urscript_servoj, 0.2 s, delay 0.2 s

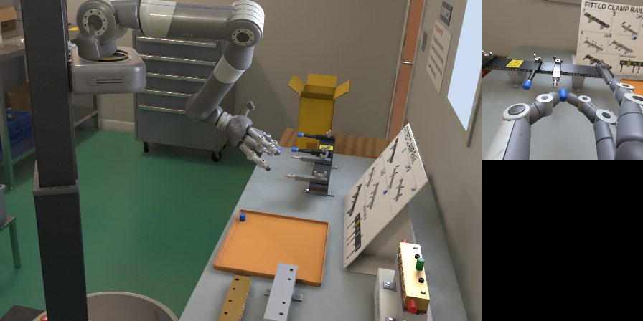R joints 26 83 34 125 64 -125 107, 584 -44 107, 79 -48 -39, -50 -86 4, 10, tips 0 -16 175, 30 94 176, 0 16 177, -30 94 176. Torso joints 986. Base. Camera -48 -1534 730, 30 87 -38, 95 -31 5
servoj([0.4602, 1.4517, 0.5868, 2.1731, 1.1198, -2.1865, 1.8642])
rq_move(239)
set_thumb([0.000, -0.016, 0.175])
set_index([0.030, 0.094, 0.176])
set_middle([0.000, 0.016, 0.177])
set_ring([-0.030, 0.094, 0.176])
set_torso([0.986])
set_base([0.000, 0.000, 0.0000])

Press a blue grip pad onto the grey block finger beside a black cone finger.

servoj([0.4196, 1.5137, 0.5664, 2.0611, 1.0727, -2.1720, 1.8842])
rq_move(255)
set_thumb([0.000, 0.006, 0.164])
set_middle([0.000, -0.019, 0.157])
